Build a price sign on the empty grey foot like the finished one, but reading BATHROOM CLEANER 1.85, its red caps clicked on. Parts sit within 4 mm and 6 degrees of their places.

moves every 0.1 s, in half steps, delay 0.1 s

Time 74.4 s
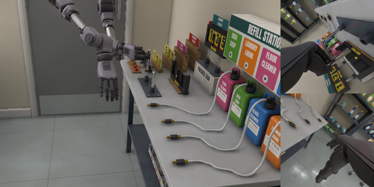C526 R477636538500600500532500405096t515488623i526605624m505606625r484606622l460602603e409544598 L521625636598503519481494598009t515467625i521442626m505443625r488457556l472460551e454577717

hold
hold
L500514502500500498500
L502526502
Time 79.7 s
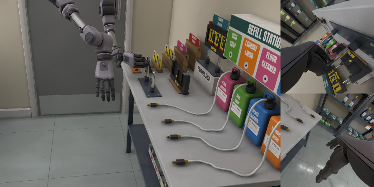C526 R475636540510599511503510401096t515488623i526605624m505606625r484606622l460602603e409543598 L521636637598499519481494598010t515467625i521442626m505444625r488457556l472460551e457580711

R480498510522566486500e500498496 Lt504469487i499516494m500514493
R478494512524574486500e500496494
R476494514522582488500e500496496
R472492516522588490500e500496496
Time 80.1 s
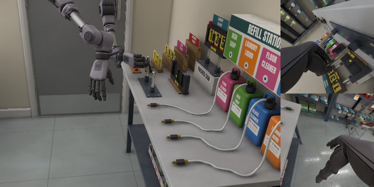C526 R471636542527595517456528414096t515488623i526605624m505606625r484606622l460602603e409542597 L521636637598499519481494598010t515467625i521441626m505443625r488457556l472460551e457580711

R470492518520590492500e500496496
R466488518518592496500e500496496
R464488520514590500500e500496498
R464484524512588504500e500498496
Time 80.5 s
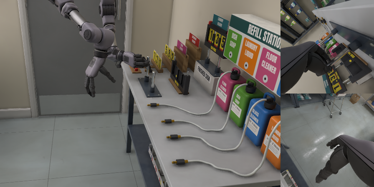C526 R465633545539592506416538462096t515488623i526605624m505606625r484606622l460602603e409542596 L521636637598499519481494598010t515467625i521441626m505443625r488457556l472460551e457580711

R464482524510584508500e500496498
R466482526508580510500e502496496
R466482526506574514500
R470480524504562514500
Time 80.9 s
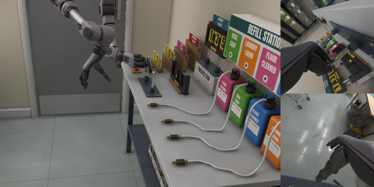C526 R458630550532594490407533516096t515488623i526605624m505606625r484606622l460602603e409541596 L521636637598499519481494598010t515467625i521441626m505443625r488457556l472460551e457580711

R474482522502552514500
R478484520502544512500
R482488516502534510500
R486490510500524508500
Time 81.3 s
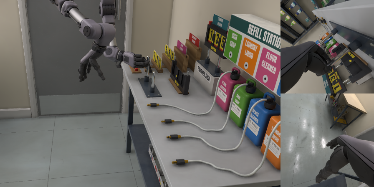C526 R453627553519597483414525545096t515488623i526605624m505606625r484606622l460602603e409542596 L521636637598499519481494598010t515467625i521441626m505443625r488457556l472460551e457580711

R492494506500514506500
hold
hold
hold
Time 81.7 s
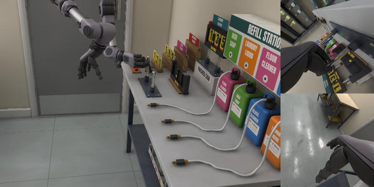C526 R452626554516597482417523551096t515488623i526605624m505606625r484606622l460602603e409541596 L521636637598499519481494598010t515467625i521441626m505443625r488457556l472460551e457580711

hold
L500498500506500504500
L500498500510500508500
L498498500508500506500
hold
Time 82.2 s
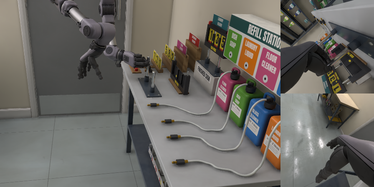C526 R452626554516597482417523550096t515488623i526605624m505606625r484606622l460602603e409540595 L521636637598502519482489598010t515467625i521441626m505443625r488457556l472460551e456579712

L500500500
hold
hold
L500502500
L500506500
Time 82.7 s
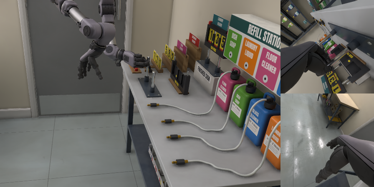C526 R452626554516597482417523550096t515488623i526605624m505606625r484606622l460602603e409540595 L521636637598502519482489598010t515467625i521441626m505443625r488457556l472460551e456579712

L500510500
L500512500
hold
hold
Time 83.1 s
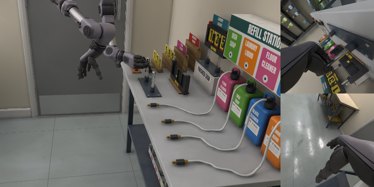C526 R452626554516597482417523550096t515488623i526605624m505606625r484606622l460602603e409540595 L521638637598502519482489598010t515467625i521441626m505443625r488457556l472460551e456580711

hold
L500510500
L500518500
L500522500
L500520500
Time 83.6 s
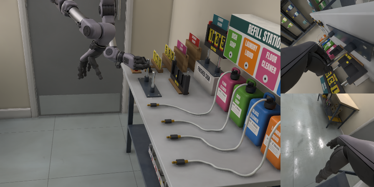C526 R452626554516597482417523550096t515488623i526605624m505606625r484606622l460602603e409540595 L521640637598502519482489598010t515467625i521441626m505443625r488457556l472460551e457580709

L500518500
L500516500
L500510500
L502504500
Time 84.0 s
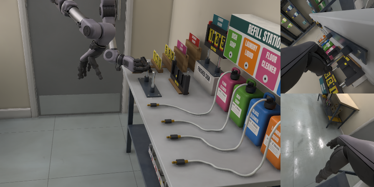C526 R452626554516597482417523550096t515488623i526605624m505606625r484606622l460602603e409540595 L521644637598502519482489598010t515467625i521441626m505443625r488457556l472460551e458581707

hold
hold
Lt504471488m500513493
L500502500t503479493i499511496m500509496
Lt501493498i500504499m500503499
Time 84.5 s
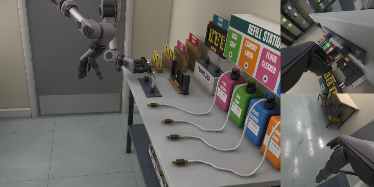C526 R452626554516597482417523550096t515488623i526605624m505606625r484606622l460602603e409540595 L521644637598502519482489598010t515467625i521441626m505443625r488457556l472460551e458581707

Lt500501500i500499500m500499500
hold
Li500499500
Lt500500499i500499500m500499500
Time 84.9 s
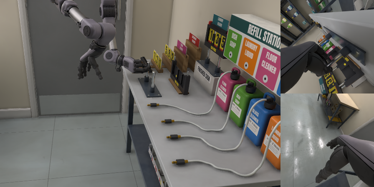C526 R452626554516597482417523550096t515488623i526605624m505606625r484606622l460602603e409540595 L521644637598502519482489598014t514470625i522439626m505441625r488457556l472460551e458581707

Lt500502500i500497500m500497500
Lt501505499i501493499m500493499r500501503l500501502
Lt501507500i501492499m500490500r500502506l501502505
Lt501508500i501491499m500490500r500503507l501502506
Lt500504500r500502506l500501505
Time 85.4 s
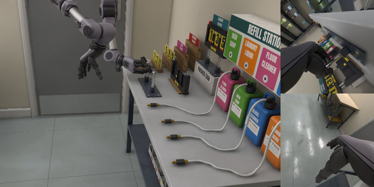C526 R452626554516597482417523550096t515488623i526605624m505606625r484606622l460602603e409540595 L521644637598502519482489598030t515476625i522431625m505432625r489459561l473462555e458581707

Li500497500r500501504l500500504
Lr500500503l500500502
hold
hold
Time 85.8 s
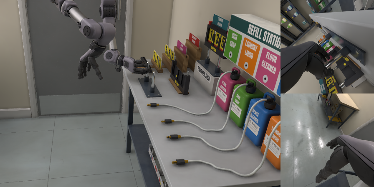C526 R452626554516597482417523550096t515488623i526605624m505606625r484606622l460602603e409540595 L521644637598502519482489598034t515478624i523428625m505429625r489460565l473462559e458581707

hold
Ll500500501
hold
hold
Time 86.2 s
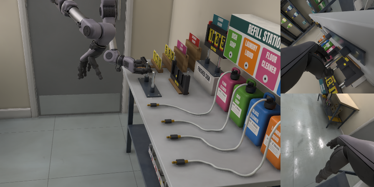C526 R452626554516597482417523550096t515488623i526605624m505606625r484606622l460602603e409540595 L521644637598502519482489598034t515478624i523428625m505429625r489460566l473462560e458581707

R500496500 L498496500
R500484500e500486500 L498484500e500486502
R500468500e500468500 L500470500e500468500
R500452500e500464506 L502456500e500456502
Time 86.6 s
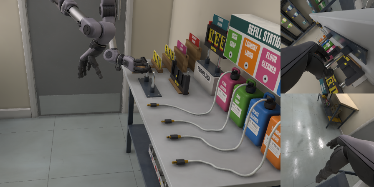C526 R452623554515597482417523550096t515488623i526605624m505606625r484606622l460602603e409537595 L521641638598502519482489598034t515478624i523428625m505429625r489460566l473462560e458578707

R500444500e496490528 L502444500e498450508
R500446502e496490526 L500446502e496452508
R498454504e498472512 L498454502e498456504
R500458498e500456500 L500458498e500456500
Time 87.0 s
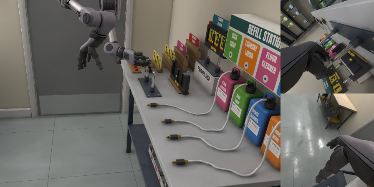C526 R452612554516597482417523550096t515488623i526605624m505606625r484606622l460602603e409533599 L521631638598502519482489598034t515478624i523428625m505429625r489460566l473462560e458569708

R500458498e500456498 L500456498e500456500
R500458500e500458500 L500458500e500458500
R498460500e500456498 L500460502e500458500
R500466500e504426476 L500468500e502458494
